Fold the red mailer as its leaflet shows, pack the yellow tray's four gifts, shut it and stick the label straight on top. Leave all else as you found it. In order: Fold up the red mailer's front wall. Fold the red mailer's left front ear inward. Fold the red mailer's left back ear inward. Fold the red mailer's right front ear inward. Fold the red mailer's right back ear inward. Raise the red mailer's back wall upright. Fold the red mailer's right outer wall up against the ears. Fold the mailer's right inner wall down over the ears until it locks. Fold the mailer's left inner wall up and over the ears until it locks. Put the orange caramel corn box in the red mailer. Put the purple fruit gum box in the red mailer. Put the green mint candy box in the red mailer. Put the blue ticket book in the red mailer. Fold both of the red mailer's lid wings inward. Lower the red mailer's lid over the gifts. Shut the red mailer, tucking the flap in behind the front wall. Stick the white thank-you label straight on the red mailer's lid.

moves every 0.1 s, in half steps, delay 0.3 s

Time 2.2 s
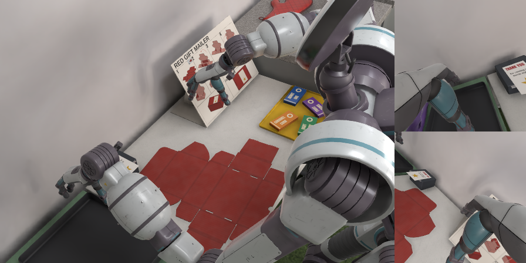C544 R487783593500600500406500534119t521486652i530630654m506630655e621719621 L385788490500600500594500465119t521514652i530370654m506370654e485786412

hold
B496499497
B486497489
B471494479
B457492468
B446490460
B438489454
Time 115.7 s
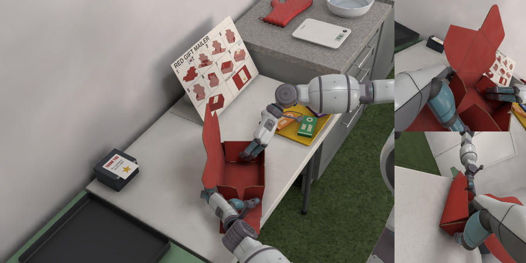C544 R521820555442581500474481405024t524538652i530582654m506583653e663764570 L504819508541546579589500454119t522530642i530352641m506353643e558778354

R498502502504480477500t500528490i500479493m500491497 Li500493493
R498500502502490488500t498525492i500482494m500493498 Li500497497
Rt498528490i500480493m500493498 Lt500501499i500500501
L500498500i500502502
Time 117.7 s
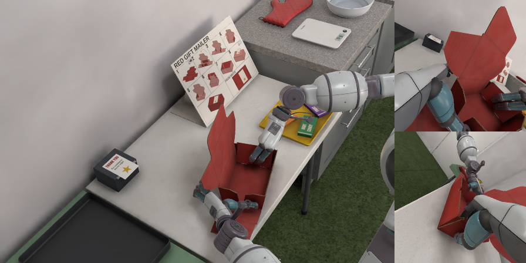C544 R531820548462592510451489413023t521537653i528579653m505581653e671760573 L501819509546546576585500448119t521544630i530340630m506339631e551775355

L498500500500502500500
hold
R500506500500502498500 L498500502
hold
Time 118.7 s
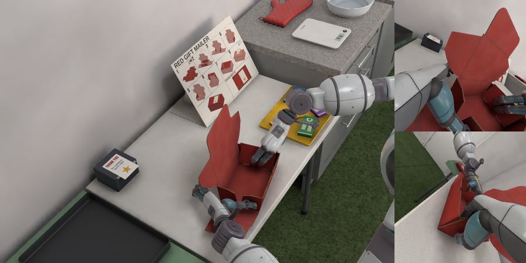C544 R533820546462592513445489417023t521537653i528579653m505581653e676761571 L500819509547546575585500447119t521544630i530340630m506339631e550775356

R498504498502506498500 L497498480
R496502499500510498500 L496500488
R492500499500514498500e497504496
R490500500500518498500 L496500503
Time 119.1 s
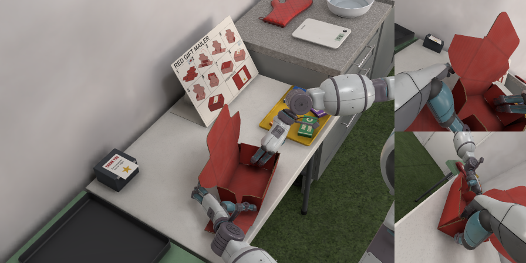C544 R533820546462592513444489418023t521537653i528579653m505581653e676761571 L499819506547546575585500447119t521544630i530340630m506339631e550774354

R488500500502520498500 L497498505
R489502498500518498500t500530489i501482494m501490498 L495498505
R491500497500516498500t500527491i501485495m501491498
R494502499500514498500t499522493i501487496m500493499 L496502503500502500500
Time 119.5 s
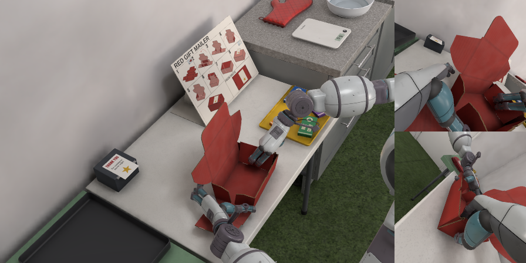C544 R532820546464592516436489424022t521537653i529579653m505581653e676762570 L499819506547546575585500447119t521544630i530340630m506339631e550774353

R496504499502510498500t500526491i500485495m500492498 L496502503
Rt501530489i500483494m500490497 L496500503
Rt502534487i500481493m500489496
Rm500489497
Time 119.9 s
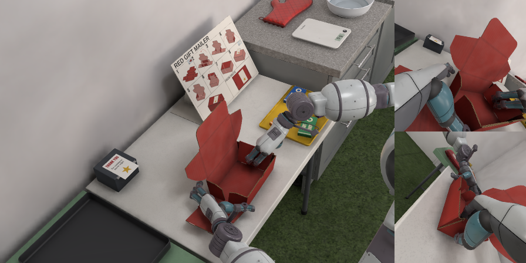C544 R530820546466592520428489431023t520537653i530578653m506582653e676766566 L498819506548546575584500446119t521544630i530340630m506339631e549774354

hold
hold
L506504509
L513508518502498498500
L518510523502496498500e502506512
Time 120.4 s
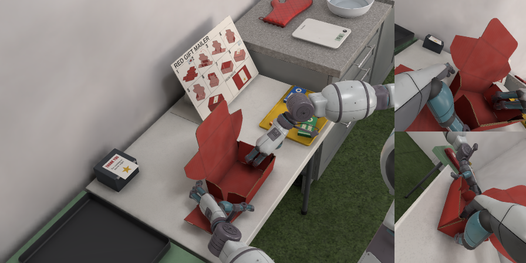C544 R530820546466592520428489431022t520537653i530578653m506581653e676766566 L498818506548546575584500446119t521544630i530340630m506339631e549774354

L516510522
L513508518t501500500
L511508516
L506504511
